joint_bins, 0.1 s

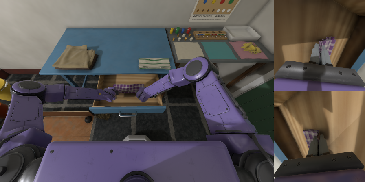R joints 95 1 35 91 -123 -53 50, 528 -42 708, 57 0 -82, -82 0 -57, 8. L joints 80 41 55 102 -140 -58 26, 528 182 709, 57 0 -82, 82 -1 57, 8. Torso joints 736. Base. Head 0 60. Camera 117 0 1436, 50 0 -87, 0 -100 0

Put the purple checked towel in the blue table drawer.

129 128 128 128 128 128 128 76 129 127 128 127 130 128 127 78 128 128 128 128 128 128
